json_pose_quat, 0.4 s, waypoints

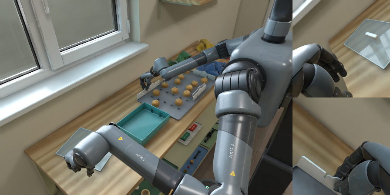R 674 -116 56, 0 -1 -100, 100 2 0, 0, tips 17 40 123, 24 54 125, 6 54 124, -13 40 62. L 400 540 168, 0 0 -100, -100 0 0, 29, tips 17 -24 123, 26 -70 125, 6 -70 124, -13 -40 67. Base. Camera -57 740 801, 52 -62 -59, -77 -64 -1
{"right": {"position": [0.674, -0.116, 0.056], "rotation": [0.003, 0.701, 0.713, -0.001], "gripper": 0.000, "thumb": [0.017, 0.040, 0.123], "index": [0.024, 0.054, 0.125], "middle": [0.006, 0.054, 0.124], "ring": [-0.013, 0.040, 0.062]}, "left": {"position": [0.400, 0.540, 0.168], "rotation": [0.000, 0.707, -0.707, 0.000], "gripper": 0.029, "thumb": [0.017, -0.024, 0.123], "index": [0.026, -0.070, 0.125], "middle": [0.006, -0.070, 0.124], "ring": [-0.013, -0.040, 0.067]}, "base": [0.000, 0.000, 0.000]}

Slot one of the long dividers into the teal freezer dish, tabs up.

{"right": {"position": [0.659, -0.090, 0.112], "rotation": [0.003, 0.700, 0.714, 0.003], "thumb": [0.020, 0.059, 0.116], "index": [0.023, 0.043, 0.120], "middle": [0.006, 0.045, 0.119], "ring": [-0.013, 0.041, 0.058]}, "left": {"index": [0.026, -0.070, 0.124], "middle": [0.006, -0.069, 0.124]}}
